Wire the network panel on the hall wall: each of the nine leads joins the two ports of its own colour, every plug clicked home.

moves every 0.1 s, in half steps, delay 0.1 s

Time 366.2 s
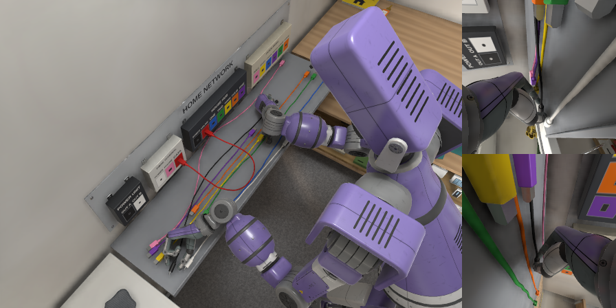C555 R529765494554554564424499565000t515538623i516560624m507544563r490542556e594744433 L446765340471553420594500466012t515472625i515434626m507456575r490460566e532750317

hold
R497494495 L500498500
R491482487 L501490504t505500499
R482464478t501507498i501491497m500501500r500501499 L502478510e487496502
R474452469501498502500t500503500i500495499 L505466514t500500499e480494502
R469446458500490500500t500501500i500497499r500500501 L506460515500504500500t496500500
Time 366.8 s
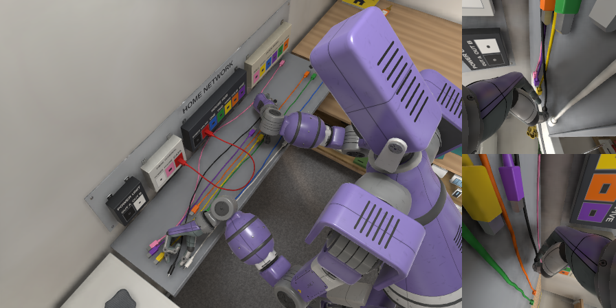C555 R526760491554554564424499565001t515537623i516560624m507545563r490543556e592744432 L446762341471553420594500466012t519472624i515434626m507456575r490460566e531750317

R463442448500480500500m500500501 L508454519502510499500
R464448442500470500500t501504499m499499502 L510454518506520498500
R469460446500466500500r500500501 L509460513508528497500
R476472451500464500500t501505499i501496499e520502508 L509466509507534495500
R477480457500466500500 L507470507507538495500
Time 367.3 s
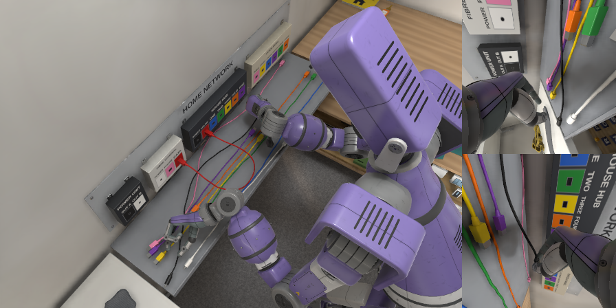C555 R517748478538554575411499546001t515536624i516561624m506544564r490543557e590744431 L448751346460557428587500451012t515472624i515434626m507456575r490460566e530750315

R479484459500466500500t500503499 L509472509507540495500
R481488459500470500500i500496499 L507476507505538497500
R480488458500468500500 L505474507505538497500
R481490459500468500500 L503474505504538495500
R480490458500468500500 L505474507504540495500
